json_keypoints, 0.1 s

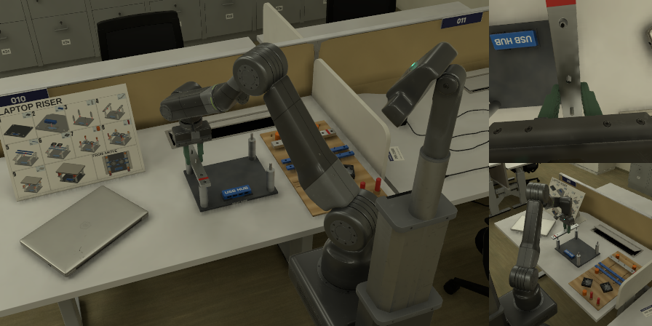R 576 277 131, 1 0 -100, 0 100 0, 29. Base. Camera -843 581 1213, 75 -25 -61, -33 -94 -2
{"arm": {"points": [574.8, 276.8, 251.1, 575.4, 252.1, 131.1, 575.6, 301.6, 131.1]}, "base": [0.0, 0.0, 0.000]}

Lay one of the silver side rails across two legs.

{"arm": {"points": [574.5, 276.1, 250.3, 575.1, 255.5, 130.3, 575.2, 296.7, 130.3]}, "base": [-0.1, 0.0, 0.000]}
